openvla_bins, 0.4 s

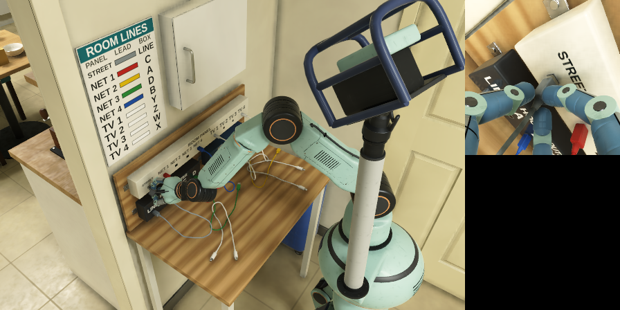R -271 124 1395, -70 6 72, 31 -88 37, 13, tips 0 -17 146, 8 4 146, -15 9 147. Base. Camera 1200, -1 -76 -64

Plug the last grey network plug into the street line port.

129 128 128 128 128 128 9 128 132 128 131 130 128 132 125 127 128 128 128
